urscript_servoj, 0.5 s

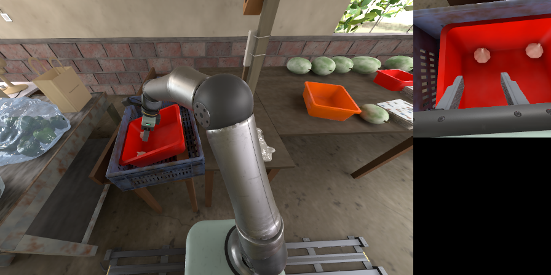R joints -32 27 5 88 24 56 105, 467 410 194, -7 41 -91, 98 18 0, 58. Torso joints 529. Base. Camera 12 147 651, 67 -3 -74, -4 -100 0
servoj([-0.5600, 0.4639, 0.0883, 1.5416, 0.4135, 0.9831, 1.8241])
rq_move(120)
set_torso([0.529])
set_base([0.000, 0.000, 0.0000])

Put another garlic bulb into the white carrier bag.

servoj([-0.6818, 0.6306, 0.0723, 1.5028, 0.3430, 0.8521, 1.9214])
